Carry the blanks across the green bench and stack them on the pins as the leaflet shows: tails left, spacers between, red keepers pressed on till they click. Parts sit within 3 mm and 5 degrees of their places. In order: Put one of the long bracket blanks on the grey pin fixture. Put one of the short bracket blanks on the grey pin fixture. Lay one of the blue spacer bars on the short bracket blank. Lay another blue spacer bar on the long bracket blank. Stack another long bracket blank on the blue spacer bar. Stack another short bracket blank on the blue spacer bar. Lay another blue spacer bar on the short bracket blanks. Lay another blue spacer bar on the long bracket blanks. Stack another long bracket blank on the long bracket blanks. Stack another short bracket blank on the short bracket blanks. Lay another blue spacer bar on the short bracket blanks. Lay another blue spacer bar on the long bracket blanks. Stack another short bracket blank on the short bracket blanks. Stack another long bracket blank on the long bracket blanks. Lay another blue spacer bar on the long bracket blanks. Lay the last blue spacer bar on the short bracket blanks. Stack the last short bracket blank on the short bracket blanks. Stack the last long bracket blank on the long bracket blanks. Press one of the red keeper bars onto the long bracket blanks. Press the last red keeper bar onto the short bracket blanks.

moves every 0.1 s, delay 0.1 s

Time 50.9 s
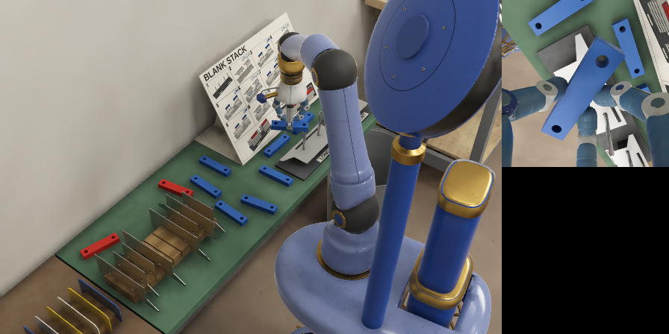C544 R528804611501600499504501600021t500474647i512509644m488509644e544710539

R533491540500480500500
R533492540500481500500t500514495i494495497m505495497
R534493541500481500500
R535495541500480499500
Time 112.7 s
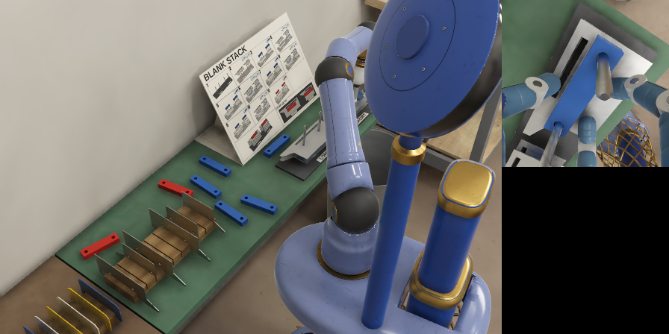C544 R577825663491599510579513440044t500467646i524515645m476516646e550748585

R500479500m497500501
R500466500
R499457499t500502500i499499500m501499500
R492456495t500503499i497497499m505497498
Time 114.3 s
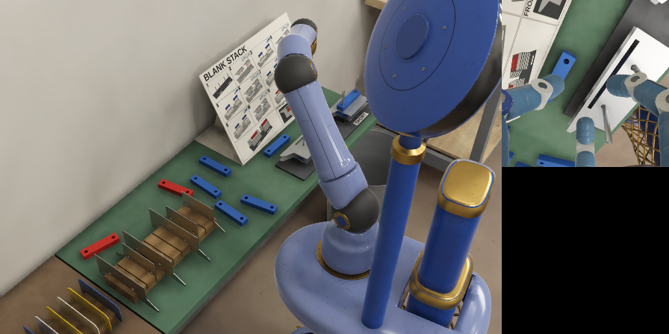C544 R531809632498600504579504438044t500470647i526515647m474515647e524724553

R471533480498500498500
R480539487
R490540493499501499500
R497531497
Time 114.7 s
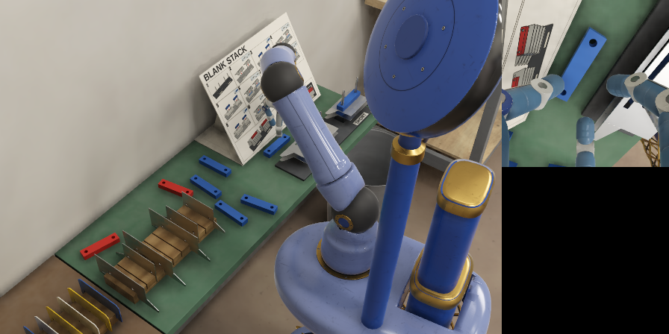C544 R520826624500600501578500438044t500470647i526515647m474515647e516728551

R499520499499500500500
R500509499
hold
hold
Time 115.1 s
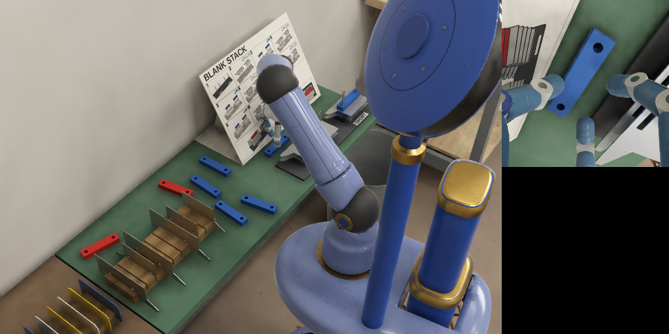C544 R519832624501600500578500438044t500470647i526515647m474515647e514731553

hold
R500508501
R499517501t500504500i498498500m502499500
R499519500t500506500i496497500m504498500
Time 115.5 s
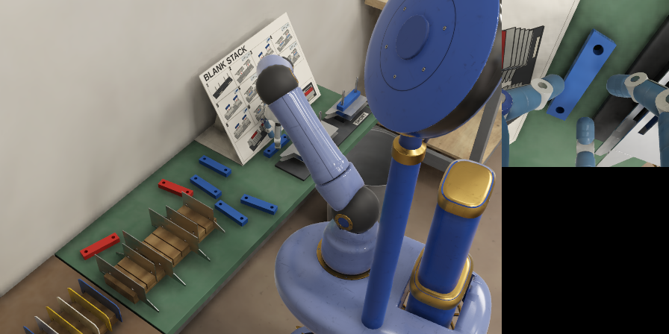C544 R519834624500600500578500438043t500470647i526515647m474515647e514731553

R500516499t500506500i496497500
R500509499t500506500i495498500m504497500
Rt500500499i499500500m504497500
Rt500499499i501500500m504497500
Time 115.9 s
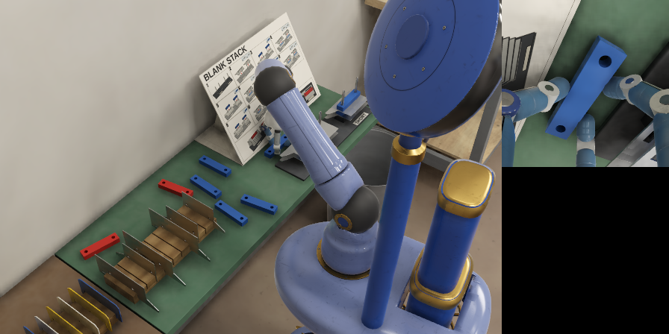C544 R519839624500600500578500438034t500476647i521513647m478513647e513734556

Rm505497500
Rm505496500
Rt500501500i498499499m502498499
Rt500506498i493496497m506496496
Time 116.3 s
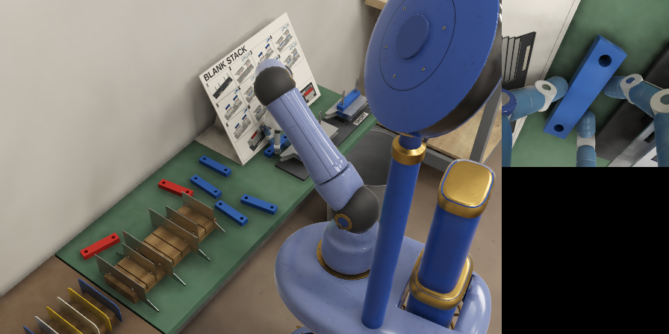C544 R519840624500600500578500438033t500474647i523513647m481512648e513734556

Rt500510496i488493495m510493494
Rt500512495i487492494m512492493
Rt500511496m511492494
R500498500t500512496i495493497m507492496
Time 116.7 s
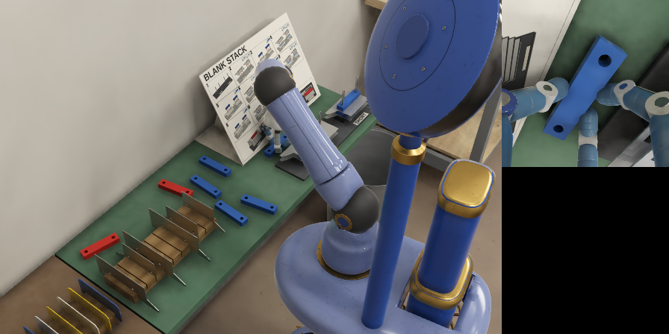C544 R519840624500600500578500438022t500475646i513511643m488510644e513734556

R500490500t500511496i496494498m505493497
R500481501
R500475501
R500474500
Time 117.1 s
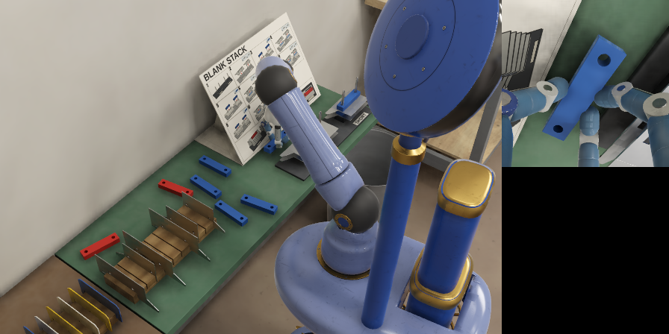C544 R519834624500600500578500438020t500475646i512510643m490510643e514732554

R500483500
R500494500
hold
hold
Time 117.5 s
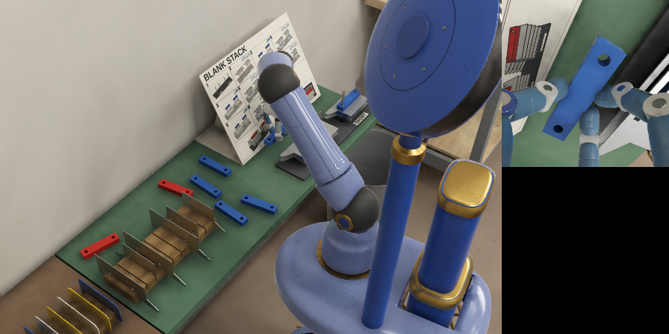C544 R519828624500600500578500438020t500475646i512510643m490510643e515729552

R500490500
R501478500
R504466500501500500500
R508458499501499500500
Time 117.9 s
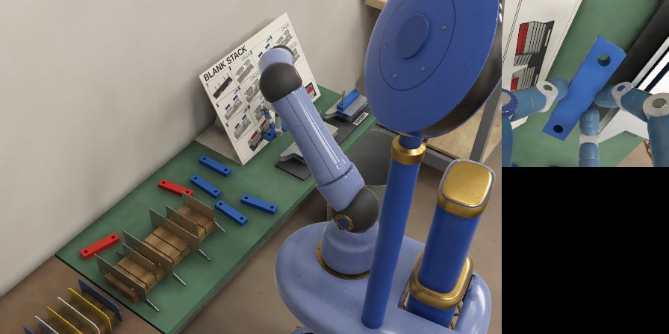C544 R519822624500600501578500438020t500475646i512510643m490510643e516728550

R516456498501499500500
R524458497
R532463497
R537471496500499500500
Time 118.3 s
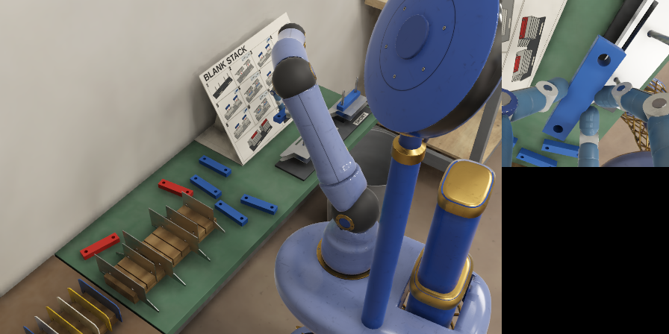C544 R528803623500600503579502439020t500475646i512510643m490510643e523720544

R539488496501499500500
R537505495
R524515497
R510517499
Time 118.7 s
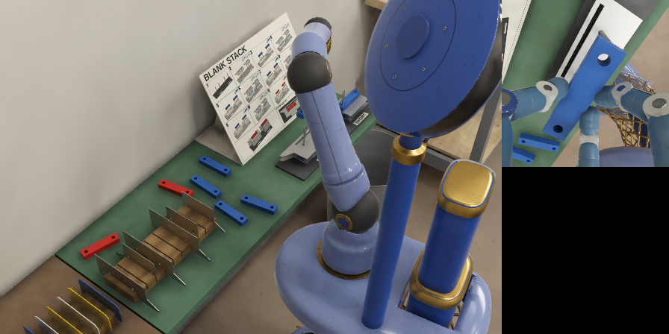C544 R544801621500600504579503439020t500475646i512510643m490510643e531715542

R502512500
hold
hold
hold
R500505500501499500500
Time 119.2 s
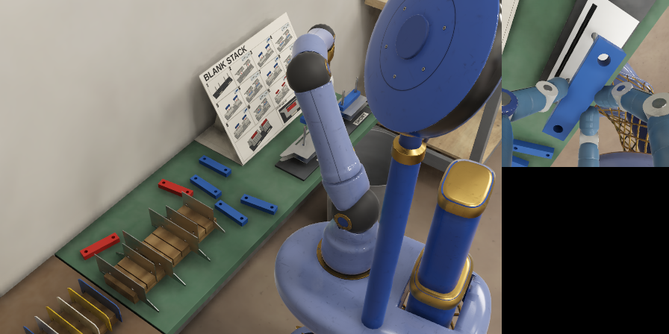C544 R545805621500600503579502439020t500475646i512510643m490510643e531716544

R500511500502498501500
R500512500
R500512500500499500500
R500518500
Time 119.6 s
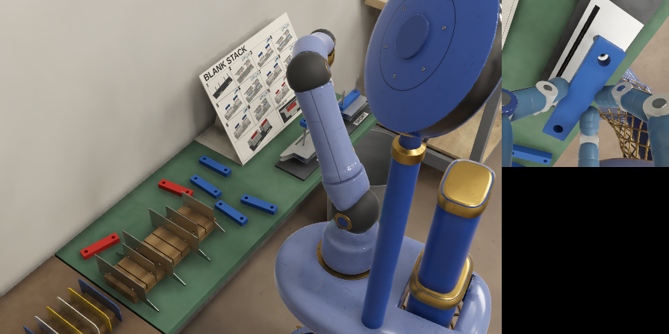C544 R545809622499600505580504441020t500475646i512510643m490510643e530717545

R500525500
R500530500
R500531500
R500525499
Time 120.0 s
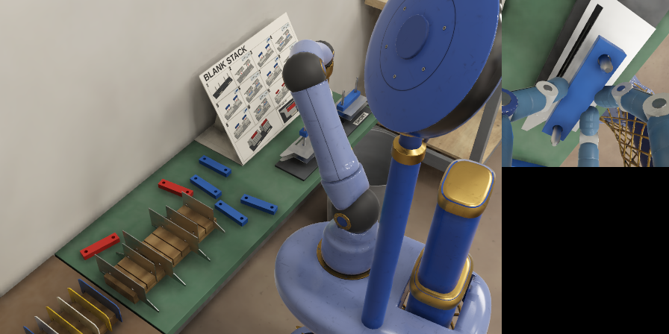C544 R545819622499600504581503441020t500475646i512511643m490510643e528720549

R500517499
R500508499
hold
hold
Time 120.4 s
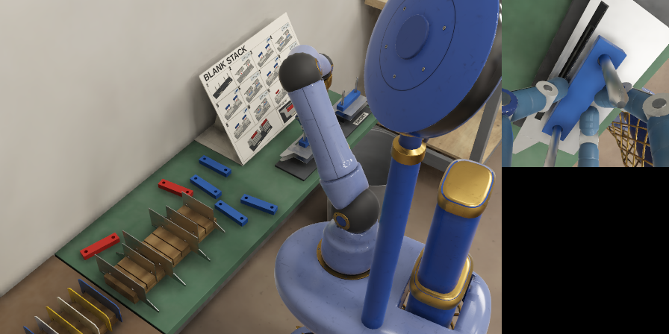C544 R545827622499600505581503441020t500475646i512510643m490510643e527722552

hold
hold
Rt500506498i498497498m502496498
R500498500t500499500i499500500m501500500
Ri501500500m499500500
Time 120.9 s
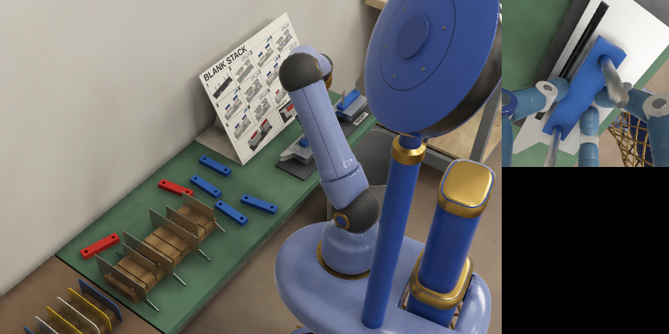C544 R545827621499600505581503441021t500475646i512510643m490510643e527722552

R500498500t500499500i502501500m498501500
Rt500499500i503501500m497501500
Rt500498500i503501500m497501500
Rt500493500i510504502m488505502
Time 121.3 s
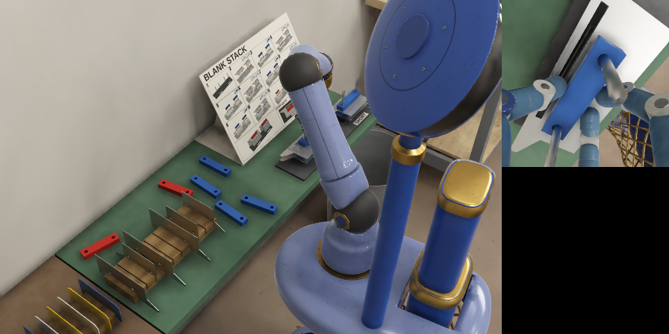C544 R545826621499600505581503441025t500473647i513512643m488511643e527722552

Rt500494499i511504502m487504502
Rt500498499i510503502m489503502
R500498500t500501500i507502502m493501502
R500489500i504501501m496501501
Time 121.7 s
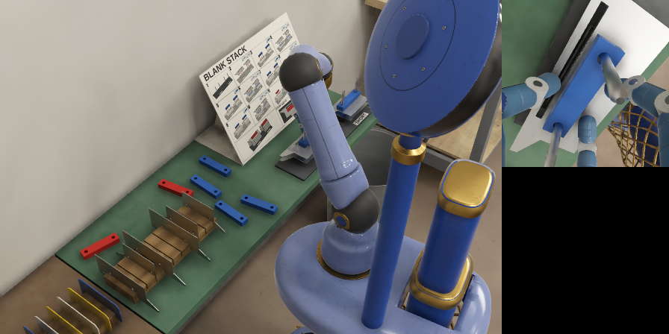C544 R545826621499600505581503441043t500467646i523515645m476515645e527722552

R500477500i499499501m501499501
R500462501t500506500i493495500m507496500
R498453500500498500500t500512500i490494500m510494500
R488456493500493500500t500512500i490494500m510494500
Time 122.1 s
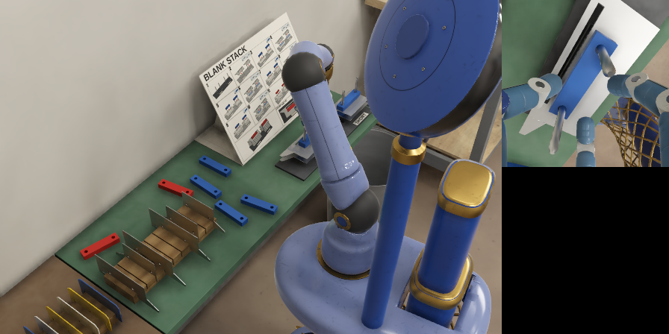C544 R544816622499600505581504441042t500469647i525515647m475515647e529719547

R476465485499487499500i496497500m505497500
R463479478499484499500t500505500i496497500m504497500
R456492473499483499500t500503499i496497498m504497498
R454498469499483500500t500502500i498499500m502499500
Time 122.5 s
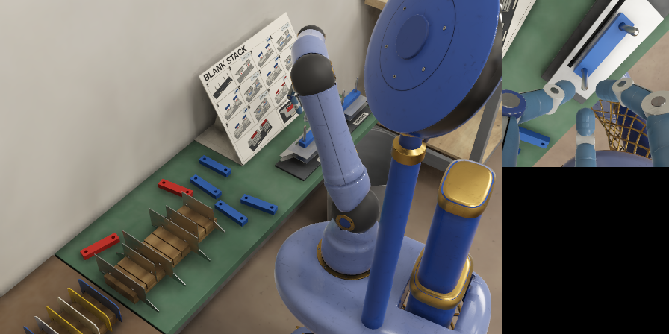C544 R533801614499600505591503458020t500482647i516509647m485509647e533711533

R453498468499483500500t500503499i496498498m505497498
R454498468499483500500t500500501i500500501m499501501
R455499467499483500500
R456499466499483500500
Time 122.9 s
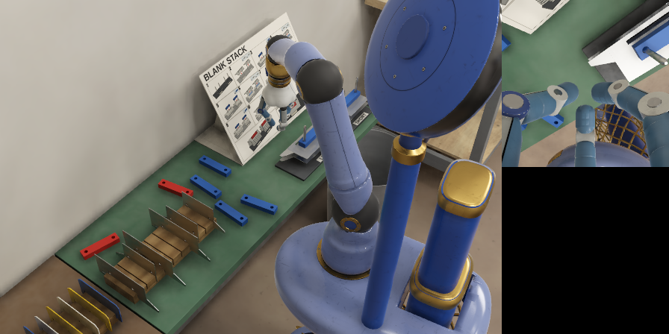C544 R515801602499600504598502480013t500484646i513507646m488507646e535709526

R457499465499484500500
R457499464499484500500
R458499464499483500500
R459499463499483500500
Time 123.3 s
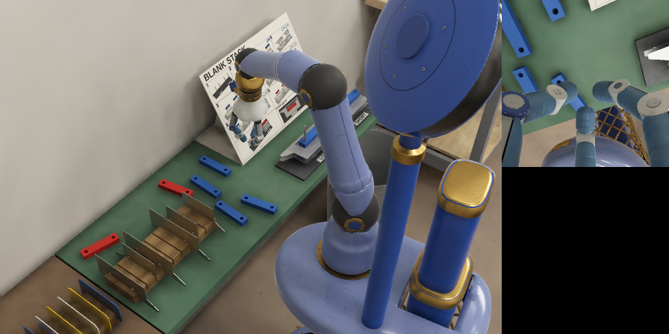C544 R496801587499600504600501505017t500483647i514508647m486508647e536708521

R460499462499483500500
R460499461499484500500
R461500460499484500500
R463500459499483500500
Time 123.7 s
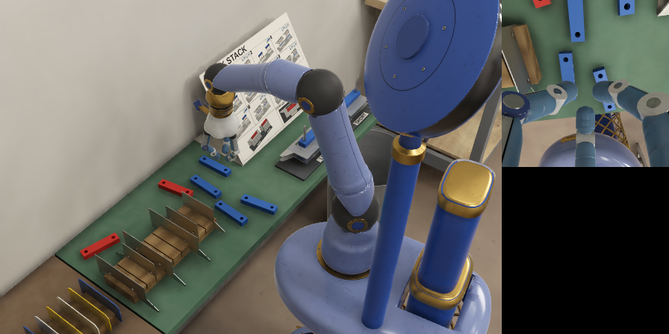C544 R476800568499600503595500533017t500483647i514508647m486508647e533708516

R464500458499483500500
R464500458499484500500
R465502458499484500500
R467507457499483500500
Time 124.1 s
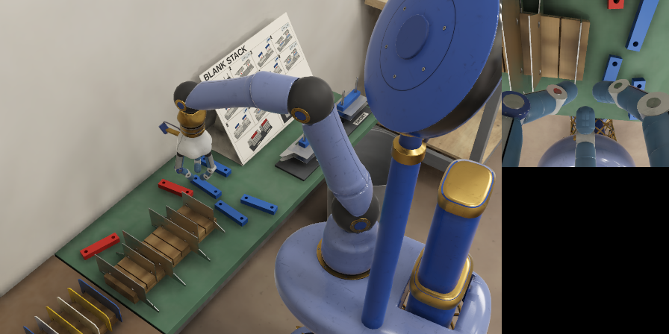C544 R462800551499600502585499553017t500483647i514508647m486508647e528710512

R470515460499483500500
R479528472499485500500
R488538483499486500500
R495534493499489500500e484509496
